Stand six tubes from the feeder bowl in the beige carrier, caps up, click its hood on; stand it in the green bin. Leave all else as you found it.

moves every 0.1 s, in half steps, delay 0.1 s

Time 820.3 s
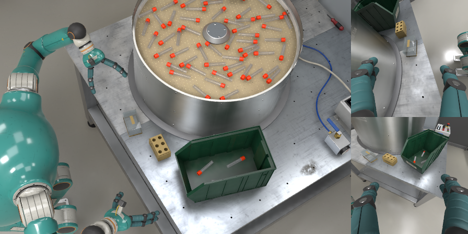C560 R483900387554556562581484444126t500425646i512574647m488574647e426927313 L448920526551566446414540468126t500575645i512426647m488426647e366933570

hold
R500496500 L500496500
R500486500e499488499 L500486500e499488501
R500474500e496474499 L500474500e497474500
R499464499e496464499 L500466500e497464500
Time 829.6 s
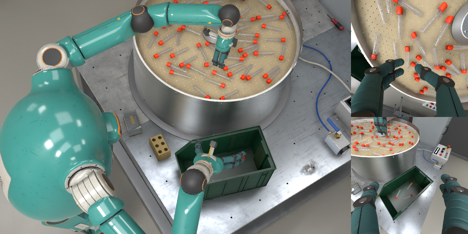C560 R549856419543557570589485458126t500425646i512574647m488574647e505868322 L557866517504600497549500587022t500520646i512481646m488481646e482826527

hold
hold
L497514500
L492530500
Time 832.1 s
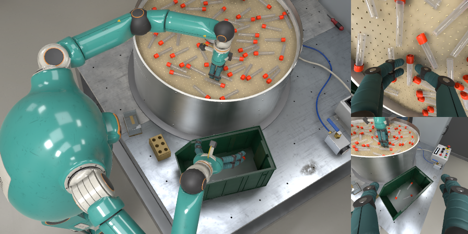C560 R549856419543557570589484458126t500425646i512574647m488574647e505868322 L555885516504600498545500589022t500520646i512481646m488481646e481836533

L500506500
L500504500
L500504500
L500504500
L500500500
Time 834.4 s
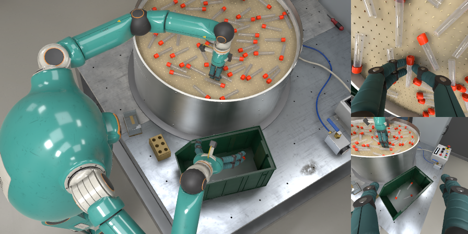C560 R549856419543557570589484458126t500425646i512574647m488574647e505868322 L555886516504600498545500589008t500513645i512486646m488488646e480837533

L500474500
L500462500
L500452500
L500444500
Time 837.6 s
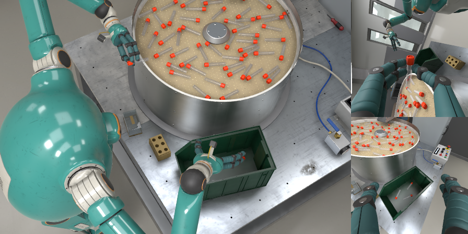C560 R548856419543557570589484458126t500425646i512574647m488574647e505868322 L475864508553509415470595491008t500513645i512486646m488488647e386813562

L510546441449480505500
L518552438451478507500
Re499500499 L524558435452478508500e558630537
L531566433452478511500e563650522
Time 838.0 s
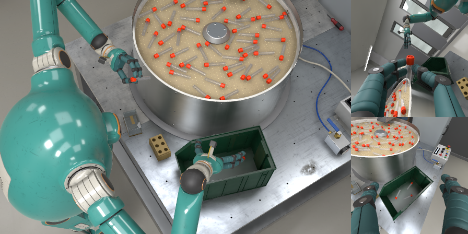C560 R549856419543557570589484458126t500425646i512574647m488574647e505868322 L479873497564484425470585456008t500513645i512486646m488488647e392829569

L536572427451480515500
L540578429453480519500
L546580428456480522500
L548582430459480528500m500508496
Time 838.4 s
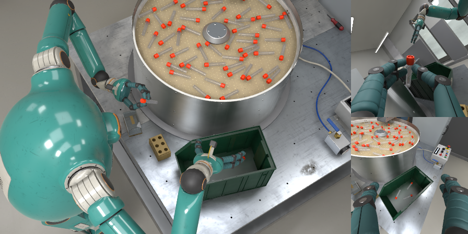C560 R549856419543557570589484458126t500425646i512574647m488574647e505868322 L489891481579468447471556422008t500513645i512486646m488488647e408874567

L548582433461482535500e531632431
L545578441467486540500
L539572451471488544500
L531562463473490548500
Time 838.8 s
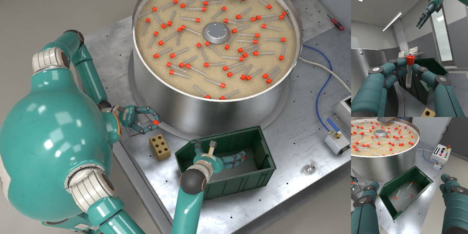C560 R549856419543557570589484458126t500425646i512574647m488574647e505868322 L498906469590477463470528409008t500513645i512486646m488489646e412894555

L524552473475492548500e511532470
L516546482481494545500
L509544490485496538500
L504540496490498526500
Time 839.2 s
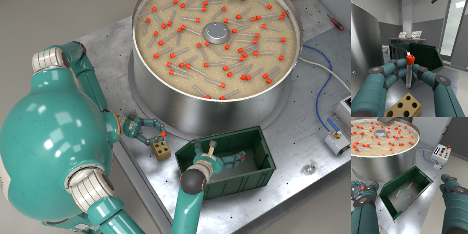C560 R549856419543557570589484458126t500425646i512574647m488574647e505868322 L503920464595505471471499404008t500513645i512486646m488489646e415903547

L501532499
L500522500499500504500
hold
hold
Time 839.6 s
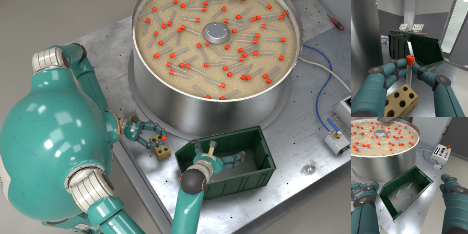C560 R549856419543557570589484458126t500425646i512574647m488574647e505868322 L503925464595510471471496404008t500513645i512486646m488489646e414904546

L501500501
L504506501501498499500
L509514502
L509516502501500496500
L509514502
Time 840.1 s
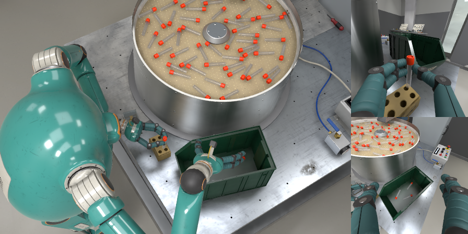C560 R549856419543557570589484458126t500425646i512574647m488574647e505868322 L504926464595509472472497404008t500513645i512486646m488489646e415905545

L504510501
hold
Lm500507498
hold
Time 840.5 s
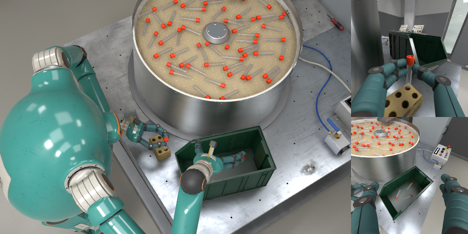C560 R549856419543557570589484458126t500425646i512574647m488574647e505868322 L505928465595508471471497404008t500513645i512486646m488489646e415905545

L501500501
L503504500
L504508501
L503508500
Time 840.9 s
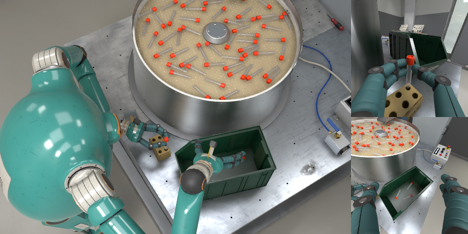C560 R549856419543557570589484458126t500425646i512574647m488574647e505868322 L505928465595508471471497404008t500513645i512486646m488488646e415905545

L500506500
L500506500
L500506500
L500504500
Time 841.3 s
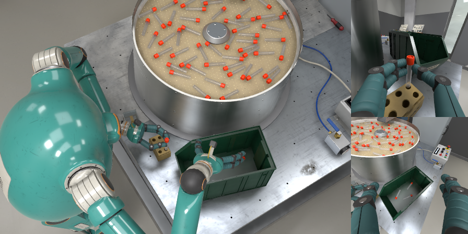C560 R549856419543557570589484458126t500425646i512574647m488574647e505868322 L506930465595508471471497404008t500513645i512486646m488488646e415906544

L500504500
L500504500
L500506500
L499508499500500497500
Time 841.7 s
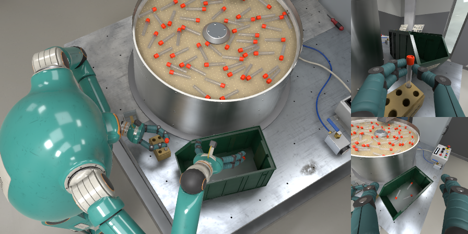C560 R549856419543557570589484458126t500425646i512574647m488574647e505868322 L506931465595508471471497404008t500513645i512486646m488489646e414906544

L497510500
L497512500500500497500
L500512500498500496500
L500512500
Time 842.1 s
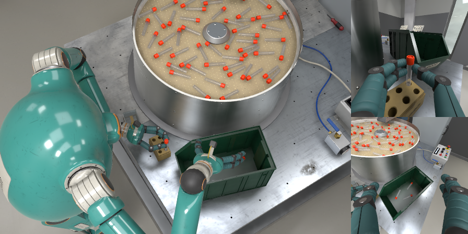C560 R549856419543557570589484458126t500425646i512574647m488574647e505868322 L505933465596506471471498404008t500513645i512486646m488489646e414907543

L499510501499498499500
L499510501
L500512500
L500512500
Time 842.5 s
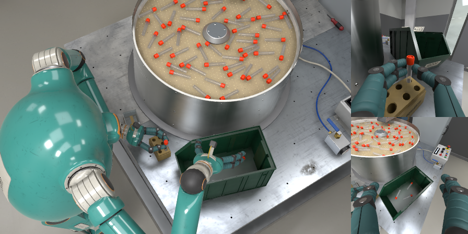C560 R549856419543557570589484458126t500425646i512574647m488574647e505868322 L505935465596504472472497404008t500513645i512486646m488489646e413908542

L500512500
L500512500
L500510500
L500510500
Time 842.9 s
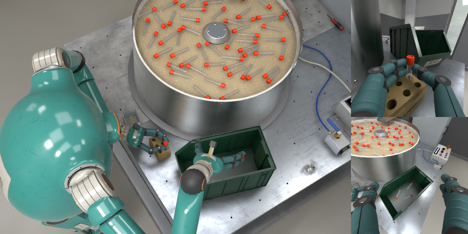C560 R549856419543557570589484458126t500425646i512574647m488574647e505868322 L505938465596504472472497404008t500513645i512486646m488489646e413909541

L500508500
L500504500
L500502500
hold
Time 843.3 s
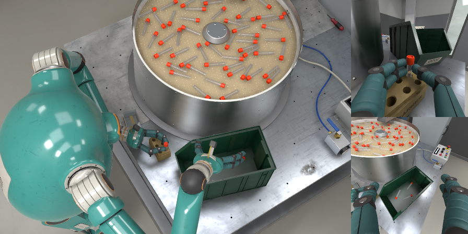C560 R549856419543557570589484458126t500425646i512574647m488574647e505868322 L505940465596504472472497404008t500513645i512486646m488489646e413909540

hold
Lt500492497
Lt500496499i500503499m500503499
Lt500501500i500499500m500499500
Lt500502500i500498500m500498500
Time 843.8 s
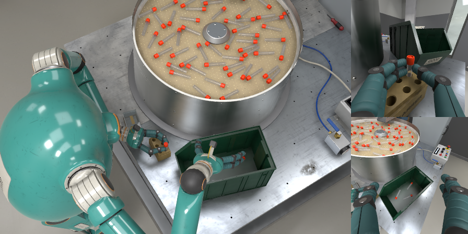C560 R549856419543557570589484458126t500425646i512574647m488574647e505868322 L505940465596504472472497404009t500514645i512486646m488488646e413909540

Lt500503500i500497500m500497500
Lt500504500i500496500m500496500
Lm500496500
Lt500503500m500496500
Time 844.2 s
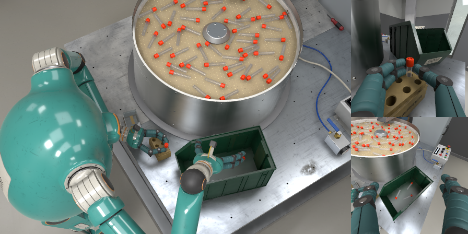C560 R549856419543557570589484458126t500425646i512574647m488574647e505868322 L505939465596504472472497404017t500518645i512482647m488484647e413909540

Lt500502500m500497500
hold
Lt500501500
L496496502m500499500
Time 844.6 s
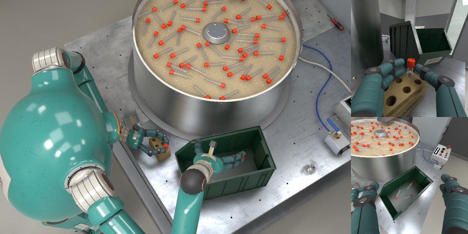C560 R549856419543557570589484458126t500425646i512574647m488574647e505868322 L505939465596504472472497404021t500520646i512481647m488482647e413909540

L492490503
L485474505e495486517
L478456507501502499500
L476446508506510497500
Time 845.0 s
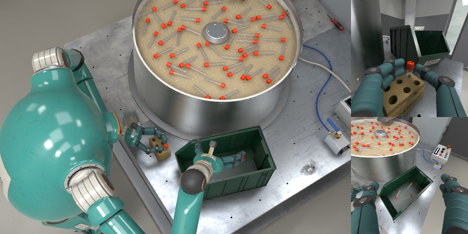C560 R549856419543557570589484458126t500425646i512574647m488574647e505868322 L502934466596504472472498404021t500520646i512481647m488481647e411906544

L479446508511518497500
L486448509521530495500
L489454509527540494500
L492452509531544493500
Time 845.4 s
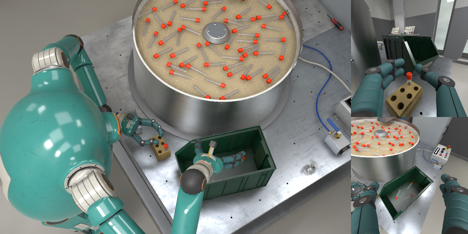C560 R549856419543557570589484458126t500425646i512574647m488574647e505868322 L498923467588507453453512413022t500520646i512481647m488481647e413893556

L493446510532544494500
L494438513534544496500
L494430516534544496500
L495424520534542496500
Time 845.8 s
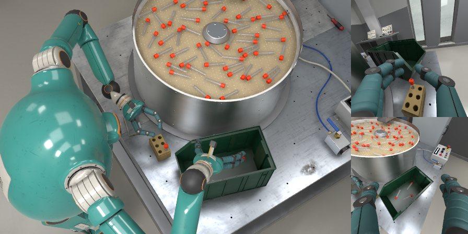C560 R549856419543557570589484458126t500425646i512574647m488574647e505868322 L496912469572517433431531434022t500520646i512481647m488481647e417876565

L497420524535540497500
L499416528537540498500
L498414536538540500500
L497414545540538501500
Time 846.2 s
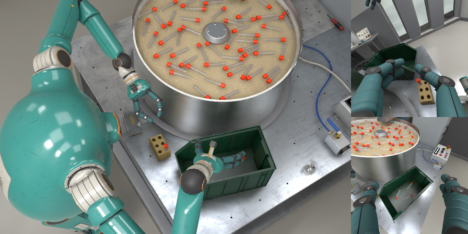C560 R549856419543557570589484458126t500425646i512574647m488574647e505868322 L495894475550536421417546468022t500520646i512481647m488481647e416853571

L498412552541538499500
L500412562541536499500
L504418573543534501500
L506426586545534501500
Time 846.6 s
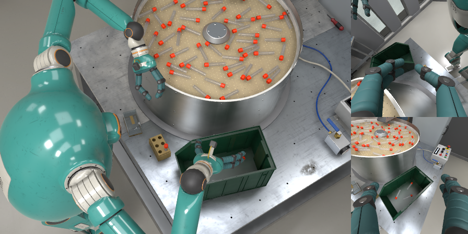C560 R549856419543557570589484458126t500425646i512574647m488574647e505868322 L494874489527563427414550511022t500520646i512481647m488481647e415837572

L508436596547532502500e531456493
L509452603548528503500
L510468609548526503500
L513488611551524503500
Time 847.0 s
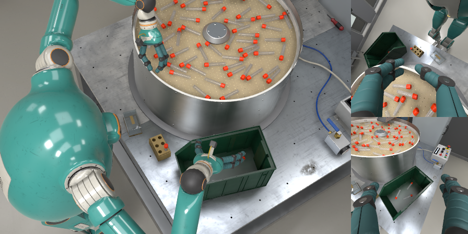C560 R549856419543557570589484458126t500425646i512574647m488574647e505868322 L495863512513585450419539545022t500520646i512481647m488481647e421830570

L514508610554522503500
L515530597554522503500e524488495
L511548583554520503500e521492495
L509560559548518503500e518504498
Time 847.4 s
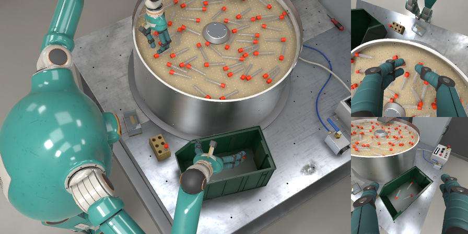C560 R549856419543557570589484458126t500425646i512574647m488574647e505868322 L497867534506599484428515567022t500520646i512481647m488481647e426827569

L506568535538516502500
L504560517526510502500
L500544506
L499526501
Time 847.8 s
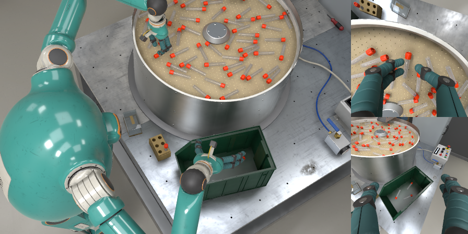C560 R549856419543557570589484458126t500425646i512574647m488574647e505868322 L498878539504600503433500574022t500520646i512481647m488481647e429829569

L500510500
hold
hold
hold
L503502500501506501500
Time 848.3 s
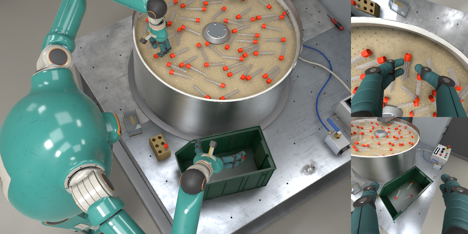C560 R549856419543557570589484458126t500425646i512574647m488574647e505868322 L498880539504600503433500574022t500520646i512481647m488481647e429831569

L507502495501512501500
L508504494500516500500
L507508495500514500500
L504510498500510500500
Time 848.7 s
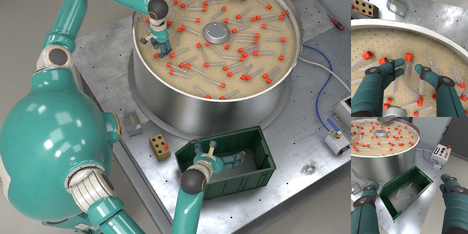C560 R549856419543557570589484458126t500425646i512574647m488574647e505868322 L499881538504600503439500579022t500520646i512481647m488481647e430831569

L501512499
L500512500
L500512500
L500510500
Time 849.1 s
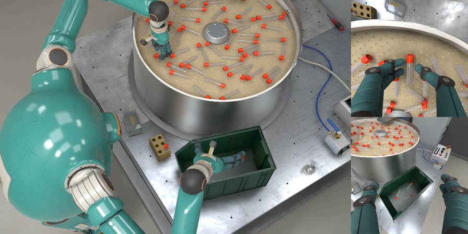C560 R549856419543557570589484458126t500425646i512574647m488574647e505868322 L499884538504600503442499582022t500520646i512481647m488481647e431833569

L500508500
L500508500
hold
L500504500
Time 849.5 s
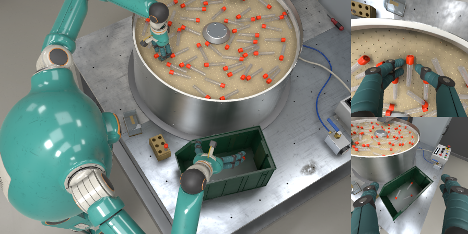C560 R549856419543557570589484458126t500425646i512574647m488574647e505868322 L499886538504600503442500582022t500520646i512481647m488481647e431833569

L500504500
L500504500
L500506500
L500500500
Li500499501
hold
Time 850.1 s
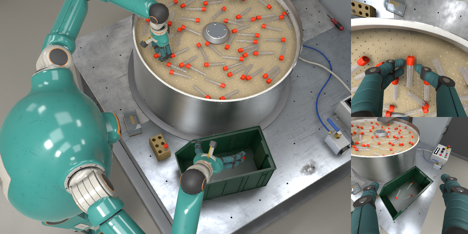C560 R549856419543557570589485458126t500425646i512574647m488574647e505868322 L500886538504600503442500582021t500520645i512482647m488481647e431833569

Li500499501
hold
Li500498501
Lt500495500i500505500m500505500
hold
Lt500495500m500505500
Lt500495500i500506500m500505500
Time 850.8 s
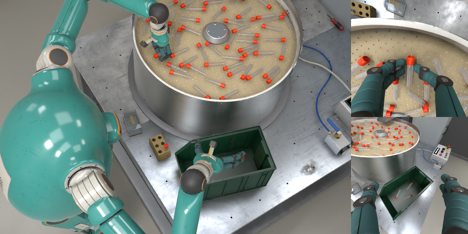C560 R549856419543557570589484458126t500425646i512574647m488574647e505868322 L500886538504600503442500582013t500516645i512485647m488485647e431833569

Lt500495500i500506500m500505500
Lt500497500m500505500
L499502501t500498499i500503499m500501499
Lt500494497i500506497m500504498
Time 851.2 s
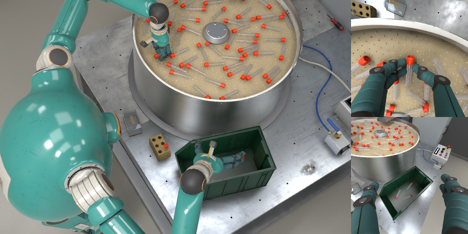C560 R549856419543557570589484458126t500425646i512574647m488574647e505868322 L500885538504600503442500582010t500514646i512486648m488488647e431833569

Lt500490495i500509496m500506497
Lt500488495i500510496m500508497
L500498500
L500492500t500490496m500508497
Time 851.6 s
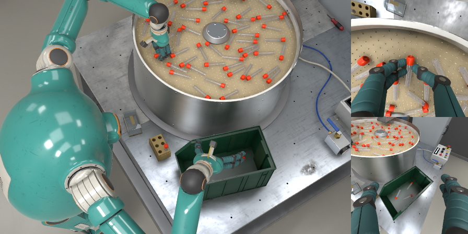C560 R549856419543557570589484458126t500425646i512574647m488574647e505868322 L499886538504600503442500582008t500512645i512487647m488488646e431833569

L500480500
L500466500
L500454500
L501444501
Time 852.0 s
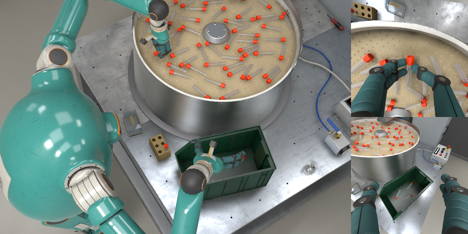C560 R549856419543557570589484458126t500425646i512574647m488574647e505868322 L499879538504600503442500582008t500512645i512487647m488488646e431831569

L500448500
L500472500
hold
hold
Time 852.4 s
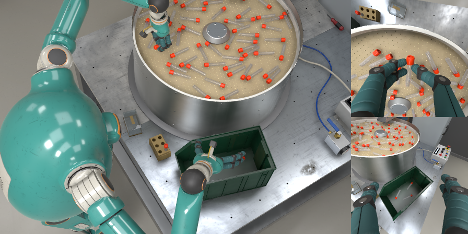C560 R549856419543557570589484458126t500425646i512574647m488574647e505868322 L499872538504600503442500582008t500512645i512487647m488488646e431829568

L494490483493496502500
L485478462483490501500
L474464439472484501500
L467454424460478502500
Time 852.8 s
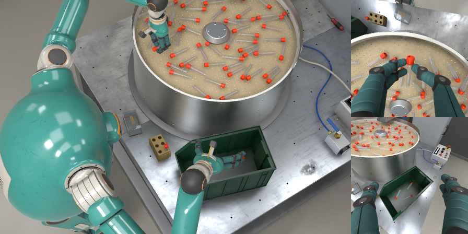C560 R549856419543557570589484458126t500425646i512574647m488574647e505868322 L497869532504600495438506578008t500512645i512487647m488488646e431828568

L468450417453476504500
L472456418451474504500
L478466423449474503500e459496506
L484476429449474503500e455494505
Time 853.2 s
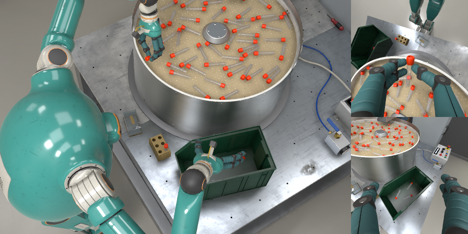C560 R549856419543557570589485458126t500425646i512574647m488574647e505868322 L490858512507591459424531557008t500512645i512487647m488488646e423826569

L491490435449474500500e448504507
L498504439449474500500e451512507
L504522442450472498500
L511538443452470500500
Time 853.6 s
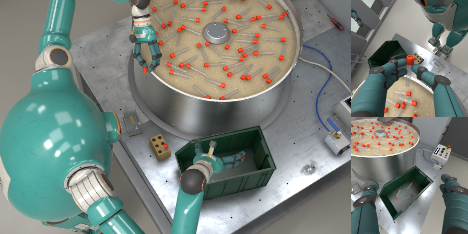C560 R549856419543557570589485458126t500425646i512574647m488574647e505868322 L490858497518570431416547526008t500512645i512487647m488488646e413828571

L513556444453468498500
L516572444453466498500
L518586444457464499500
L518596441459462501500e509572505
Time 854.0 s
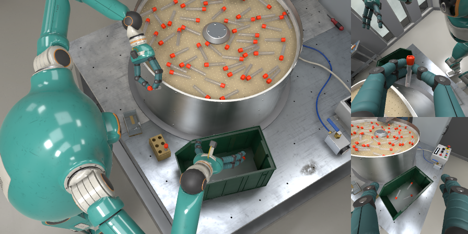C560 R548856419543557570589485458126t500425646i512574647m488574647e505868322 L494872485537545419414550489008t500512645i512487647m488488646e409837572

L516602441460460502500
L514604443463458505500
L510600444465456506500
L506594449466456507500
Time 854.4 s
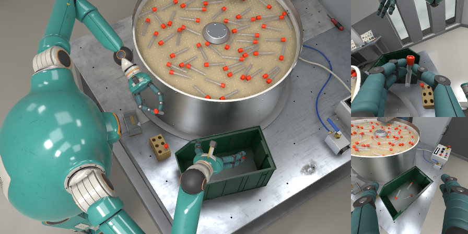C560 R549856419543557570589484458126t500425646i512574647m488574647e505868322 L498893473560524424422539451008t500512645i512487647m488488646e415858571

L503588455468456509500e507632463
L502580462469456510500e489638450
L500568467469456513500e476630437
L500558473469456513500e467618429
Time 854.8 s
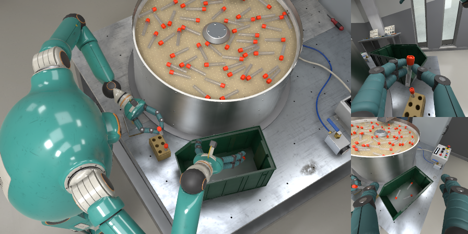C560 R549856419543557570589484458126t500425646i512574647m488574647e505868322 L499910465581513443441517421008t500512645i512487647m488488646e413886560

L500548479471458511500
L499546486472462513500
L500548492481474509500
L500552494489486503500
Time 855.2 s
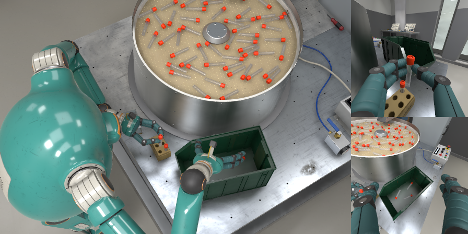C560 R549856419543557570589484458126t500425646i512574647m488574647e505868322 L499921462593511464464497407008t500512645i512487647m488488646e405905545

L500544497496494502500
L499532499499498501500
L500518500
hold
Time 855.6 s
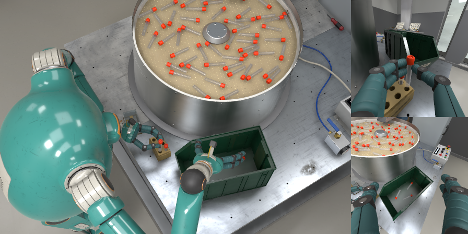C560 R549856419543557570589484458126t500425646i512574647m488574647e505868322 L499928462594510466467494406008t500512645i512487647m488488646e402908541

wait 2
L500502500
L501506501
L501508501
L500508500
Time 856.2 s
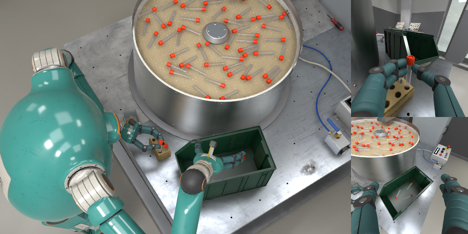C560 R549856419543557570589484458126t500425646i512574647m488574647e505868322 L500929462593510466466494406008t500512645i512487647m488488646e402908541

L500506500
L500504500
L500504500
L500504500
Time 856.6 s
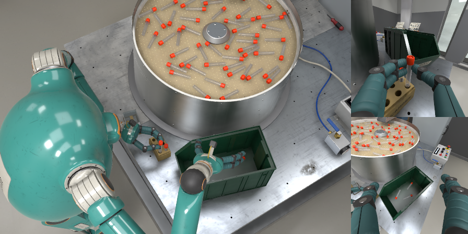C560 R549856419543557570589484458126t500425646i512574647m488574647e505868322 L500930462593510466466494406008t500512645i512487647m488488646e402909541

L500504500
L500504500
L500508500
L499510501499500499500
